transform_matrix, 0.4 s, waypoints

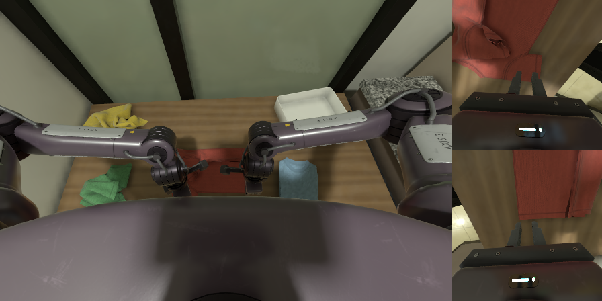R 297 -83 74, 3 0 -100, 100 4 3, 22. L 267 144 85, 0 0 -100, -92 -40 0, 22. Base. Head 0 64. Camera 117 1 724, 43 0 -90, 0 -100 0
right matrix: -0.035 0.999 0.027 0.297 0.999 0.035 0.002 -0.083 0.001 0.027 -1.000 0.074; gripper: 0.022
left matrix: 0.398 -0.917 -0.002 0.267 -0.917 -0.398 0.003 0.144 -0.003 0.000 -1.000 0.085; gripper: 0.022
base: 0.000 0.000 0.000
head: 0.002 1.118

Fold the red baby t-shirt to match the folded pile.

right matrix: -0.035 0.999 0.004 0.291 0.999 0.035 0.001 -0.080 0.001 0.004 -1.000 0.059
left matrix: 0.501 -0.866 0.001 0.235 -0.866 -0.501 0.006 0.139 -0.005 -0.003 -1.000 0.063
